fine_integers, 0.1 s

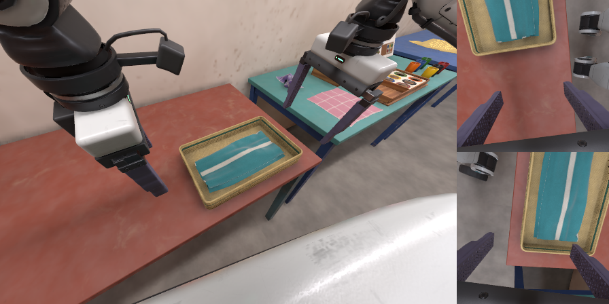R 381 -311 1043, 13 3 -99, 97 19 13, 128. L 355 67 1041, 14 3 -99, -97 -19 -14, 102. Base. Head -18 50. Camera 143 -24 1289, 61 -20 -77, -31 -95 0
38123,-31117,104257,19354,23587,1588,12800,35474,6711,104138,-23419,19195,-1289,10208,0,0,0,-3148,8739

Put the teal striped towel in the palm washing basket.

done
